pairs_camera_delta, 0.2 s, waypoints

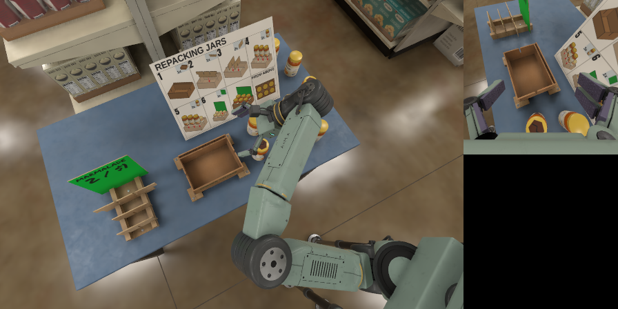R 19 -61 701, -70 27 66, -8 -95 31, 120. Base. Camera 823, 0 -33 -94

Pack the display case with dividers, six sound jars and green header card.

position x=-56 y=+34 z=-5 rotation rx=-1.6 ry=-6.1 rz=-4.1
